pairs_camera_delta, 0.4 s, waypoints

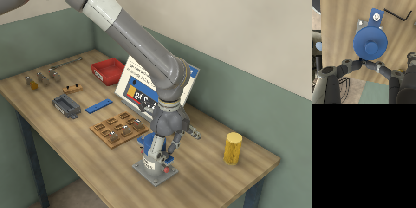R 36 151 1055, 0 83 56, 61 -44 66, 9, tips 0 -18 158, 30 120 161, 0 15 160, -30 121 160. Base. Camera 818, 0 -83 -56

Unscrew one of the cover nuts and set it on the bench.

position x=-1 y=+2 z=+0 rotation rx=-0.1 ry=+32.7 rz=+22.0 grip=+4 thumb thumb_x=+0 thumb_y=-2 thumb_z=+0 index index_x=+0 index_y=+3 index_z=-3 middle middle_x=+0 middle_y=+2 middle_z=+0 ring ring_x=+0 ring_y=+3 ring_z=-3 | base forward=+0 left=+0 turn_left=+0.0
